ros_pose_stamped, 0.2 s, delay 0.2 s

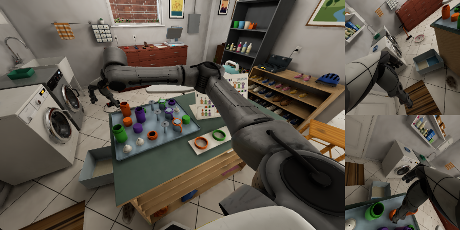R 683 43 264, 11 3 -99, 68 72 9, 104, tips 9 -10 133, 26 112 135, 6 113 135, -11 43 72. L 425 525 251, 0 0 -100, -100 0 0, 104, tips 9 10 133, 25 -112 135, 6 -113 135, -11 -113 131. Base. Head -27 40. Camera 131 -36 577, 68 -35 -65, -45 -89 0
right_pose: {position: {x: 0.6827, y: 0.0425, z: 0.2644}, orientation: {x: 0.371, y: 0.927, z: 0.033, w: 0.044}}
right_gripper: {position: 0.1037}
right_thumb: {thumb_x: 0.0087, thumb_y: -0.0101, thumb_z: 0.1330}
right_index: {index_x: 0.0259, index_y: 0.1122, index_z: 0.1349}
right_middle: {middle_x: 0.0065, middle_y: 0.1128, middle_z: 0.1353}
right_ring: {ring_x: -0.0107, ring_y: 0.0435, ring_z: 0.0717}
left_pose: {position: {x: 0.4253, y: 0.5252, z: 0.2511}, orientation: {x: 0.708, y: -0.707, z: -0.001, w: 0.000}}
left_gripper: {position: 0.1037}
left_thumb: {thumb_x: 0.0088, thumb_y: 0.0099, thumb_z: 0.1331}
left_index: {index_x: 0.0249, index_y: -0.1125, index_z: 0.1348}
left_middle: {middle_x: 0.0065, middle_y: -0.1126, middle_z: 0.1353}
left_ring: {ring_x: -0.0114, ring_y: -0.1133, ring_z: 0.1313}
base: {forward: 0.0000, left: 0.0000, turn_left: 0.000}
head: {pan: -0.472, tilt: 0.699}

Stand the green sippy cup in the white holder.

right_pose: {position: {x: 0.6696, y: 0.0377, z: 0.2525}, orientation: {x: 0.402, y: 0.916, z: 0.000, w: 0.000}}
right_thumb: {thumb_x: 0.0088, thumb_y: -0.0099, thumb_z: 0.1331}
right_middle: {middle_x: 0.0065, middle_y: 0.1127, middle_z: 0.1354}
right_ring: {ring_x: -0.0105, ring_y: 0.0426, ring_z: 0.0725}
left_pose: {position: {x: 0.4248, y: 0.5249, z: 0.2502}, orientation: {x: 0.708, y: -0.707, z: -0.001, w: 0.001}}
